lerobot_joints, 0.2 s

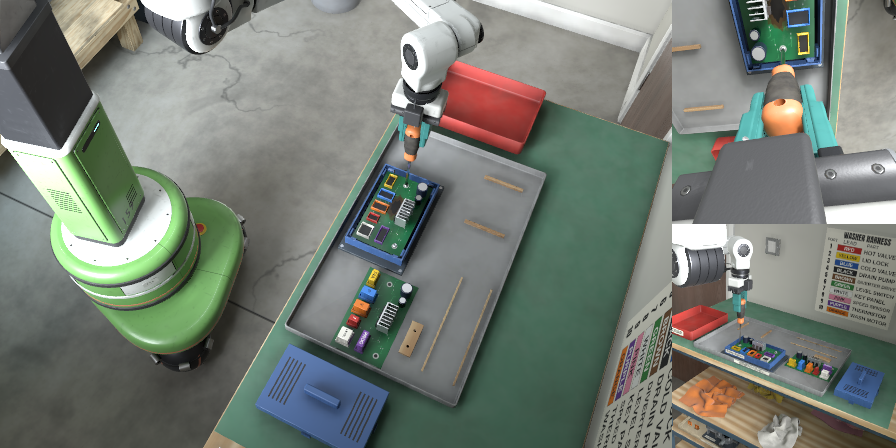R joints -64 78 88 112 -81 -95 51, 727 47 199, 0 -2 -100, -99 14 -1, 31. Torso joints 520. Base. Camera 770 -750 1187, -13 49 -86, 97 24 -1
{"j1.pos": -64.1, "j2.pos": 78.4, "j3.pos": 88.3, "j4.pos": 111.7, "j5.pos": -80.6, "j6.pos": -94.8, "j7.pos": 51.0, "grip.pos": 33, "t1.pos": 520.3, "forward.pos": 0.0, "left.pos": 0.0, "turn_left.pos": 0.0}

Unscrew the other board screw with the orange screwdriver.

{"j1.pos": -64.3, "j2.pos": 76.6, "j3.pos": 87.2, "j4.pos": 112.3, "j5.pos": -79.3, "j6.pos": -96.5, "j7.pos": 23.5, "grip.pos": 0, "t1.pos": 520.5, "forward.pos": 0.2, "left.pos": -0.2, "turn_left.pos": 0.0}
